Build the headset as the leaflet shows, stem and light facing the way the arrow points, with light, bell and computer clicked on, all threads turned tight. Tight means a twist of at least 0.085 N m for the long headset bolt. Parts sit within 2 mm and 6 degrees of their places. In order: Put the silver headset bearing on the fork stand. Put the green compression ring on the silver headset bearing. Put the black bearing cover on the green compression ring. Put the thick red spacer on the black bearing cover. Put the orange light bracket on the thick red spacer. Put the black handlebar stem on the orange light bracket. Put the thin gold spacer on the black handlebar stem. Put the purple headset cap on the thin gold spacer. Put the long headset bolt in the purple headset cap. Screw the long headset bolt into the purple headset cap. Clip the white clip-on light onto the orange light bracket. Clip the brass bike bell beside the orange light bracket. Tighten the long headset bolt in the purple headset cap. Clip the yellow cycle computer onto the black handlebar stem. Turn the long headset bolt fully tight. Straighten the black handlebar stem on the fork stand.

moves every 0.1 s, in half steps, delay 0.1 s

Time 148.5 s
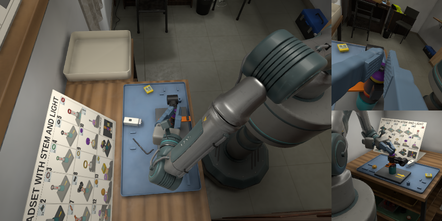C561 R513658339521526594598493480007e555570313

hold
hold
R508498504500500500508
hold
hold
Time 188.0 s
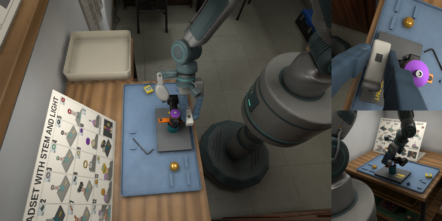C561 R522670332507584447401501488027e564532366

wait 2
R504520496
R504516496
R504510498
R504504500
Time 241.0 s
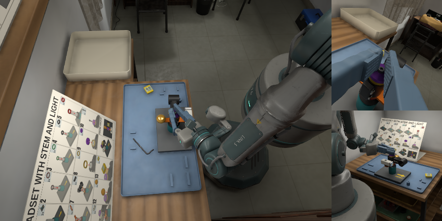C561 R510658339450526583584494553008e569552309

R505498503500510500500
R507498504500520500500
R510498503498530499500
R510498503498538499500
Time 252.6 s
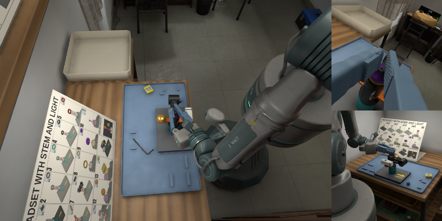C561 R510658339459526588590493544008e567554309

R509498503500538500500
R512498503500544500500
R512498501500546502500
R512498502500546502500
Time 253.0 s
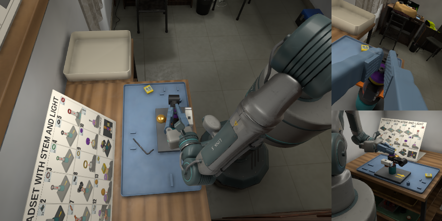C561 R512658340486526596598493516008e562561310

R512498501498546500500
R510498500498542500500
R510498498500534500500
R508498500501522502500
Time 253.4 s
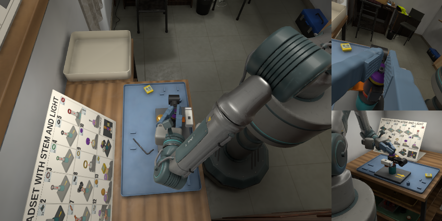C561 R513658339517526595599493484008e555569313

hold
R504498501500502500500
hold
hold
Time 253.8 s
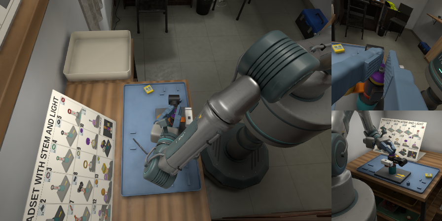C561 R513658339523526594597494478008e554570314

R504498501500500500510
R504498501500500500507
hold
hold
R503496503498498499500
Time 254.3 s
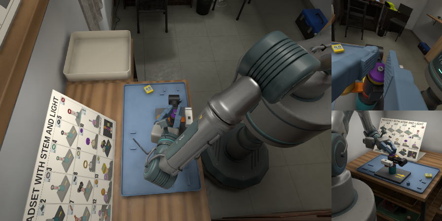C561 R514658339523526594597494478015e554571314

R505492503497492499500
R503490503500480500500
R500492504501464502500
R496494506501452502500
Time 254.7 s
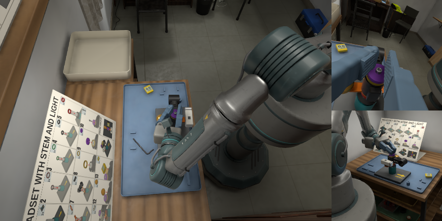C561 R514657340509526596599493492015e558565312

R495496503500446500500
R494496503500446500500
R492496504500448500500
R493496503500450500500
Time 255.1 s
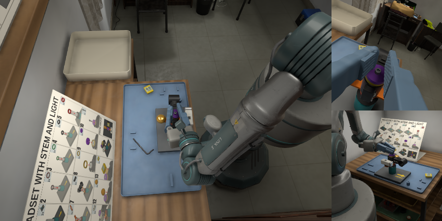C561 R512656340472526592595493531015e566555309

R496498501500456500500
R496500499499468502500
R495506497497484501500
R497506498500494500500
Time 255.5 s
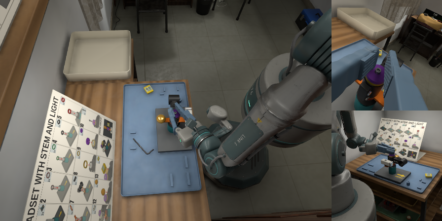C561 R510657339450526583585494553015e570551309

hold
R502498501500500500485
hold
hold
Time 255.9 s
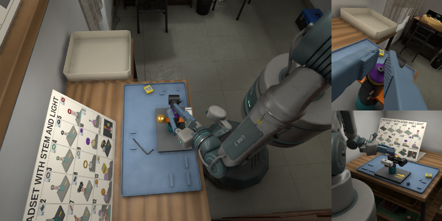C561 R510658339450526582584494553014e569552309

hold
R503498502
hold
R505498503500506500500
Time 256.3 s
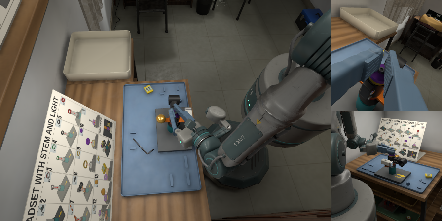C561 R510658339450526583584494553008e569552309

R507498504500514500500
R508498502500524500500
R510498503500534500500
R512498503498540499500
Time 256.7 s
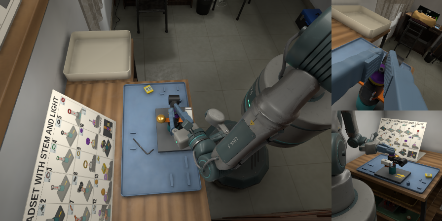C561 R510658340464526590592494538008e567555309

R512498502498542499500
R512498500500540500500
R512498499500542500500
R512498498500542500500
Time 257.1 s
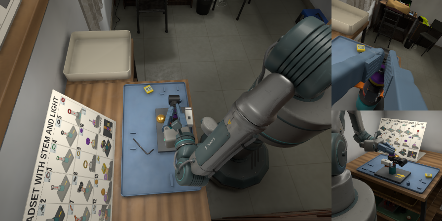C561 R512657340493526596599494508006e561562310

R512500497500542500500
R510500499500536500500
R510500498500530498500
R514504498499520498500
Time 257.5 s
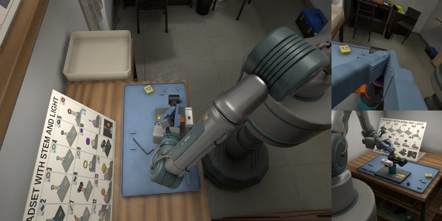C561 R513657339519526595598494482000e555569313

hold
R505504502499502498500
hold
hold
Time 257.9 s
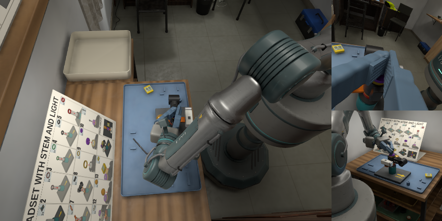C561 R513657339523526594597494478000e554570314

R503498501500500500500
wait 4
R502502506
R502504506500498500500
hold
R502504506
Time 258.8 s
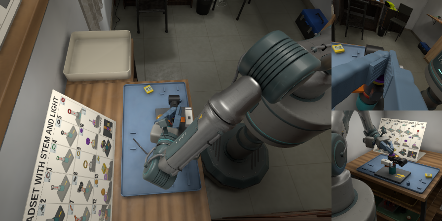C561 R513657339522526594597494478000e554570314

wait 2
R506502504500500500520
R508500505
R508498505
hold
